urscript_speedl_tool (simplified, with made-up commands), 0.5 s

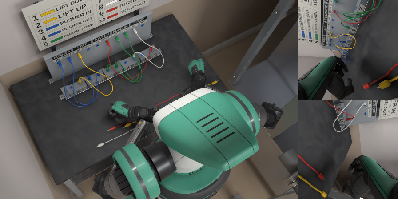R 346 1387 768, 59 74 33, -48 0 88, 10, tips 17 29 107, 18 64 108, 6 43 74, -10 40 66, -22 39 59. L -76 1418 525, -54 80 -26, 55 10 -83, 9, tips 18 -30 107, 18 -64 108, 7 -43 74, -10 -40 66, -22 -39 59. Base. Camera 1492, 6 91 40, 100 -7 0

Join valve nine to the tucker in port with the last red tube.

right: speedl(in_tool([0.089, -0.031, 0.108, -0.01, 0.00, -0.01]), a=5)
right: rq_move(229)
right: set_thumb([0.000, 0.000, 0.000])
right: set_index([0.000, 0.000, 0.000])
right: set_middle([0.000, 0.000, 0.000])
right: set_ring([0.000, 0.000, 0.000])
right: set_little([0.000, 0.000, 0.000])
left: speedl(in_tool([0.020, 0.050, 0.090, -0.05, -0.15, 0.20]), a=5)
left: rq_move(231)
left: set_thumb([0.000, 0.000, 0.000])
left: set_index([0.000, 0.000, 0.000])
left: set_middle([0.000, 0.000, 0.000])
left: set_ring([0.000, 0.000, 0.000])
left: set_little([0.000, 0.000, 0.000])
set_base([0.000, 0.000, 0.000])
